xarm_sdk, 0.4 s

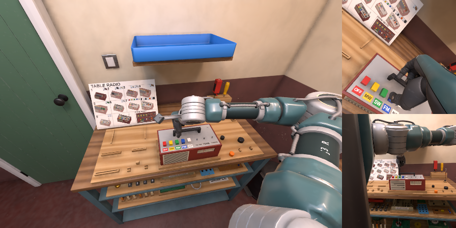R 450 -268 207, 0 0 -100, 96 -29 0, 20, tips 15 22 124, 15 71 125, 6 43 74, -10 40 66, -21 39 60. Base. Head -31 40. Camera 126 -48 636, 66 -39 -64, -51 -86 0
arm.set_servo_cartesian([449.7, -268.0, 207.2, -179.9, -0.2, 73.2])
arm.set_gripper_position(181)
arm.move_thumb(15.1, 22.0, 124.1)
arm.move_index(15.2, 71.4, 125.3)
arm.move_middle(6.5, 43.4, 74.4)
arm.move_ring(-9.9, 40.1, 66.5)
arm.move_little(-20.9, 39.0, 59.6)
base.move(0.0, 0.0, 0.0)
head.move(-30.5, 39.8)

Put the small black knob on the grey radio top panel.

arm.set_servo_cartesian([432.7, -368.6, 197.0, -180.2, -0.3, 80.4])
arm.set_gripper_position(189)
arm.move_thumb(15.2, 21.2, 124.1)
arm.move_index(15.1, 72.0, 125.2)
arm.move_middle(6.4, 43.3, 74.4)
arm.move_ring(-10.7, 40.1, 66.1)
arm.move_little(-21.1, 39.2, 59.2)
